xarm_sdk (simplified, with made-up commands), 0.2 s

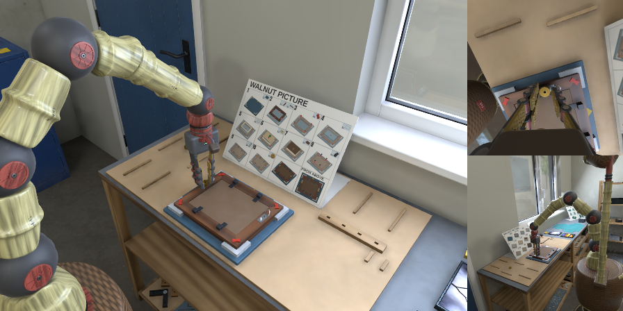R 581 49 856, 0 0 -100, 96 -28 0, 28. Camera -37 -628 1597, 61 54 -58, 66 -75 -2
arm.set_servo_cartesian([581.0, 49.2, 855.5, -179.8, 0.0, 73.7])
arm.set_gripper_position(180)

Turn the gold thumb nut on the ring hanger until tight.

arm.set_servo_cartesian([580.7, 49.4, 855.1, -179.7, 0.0, 101.6])
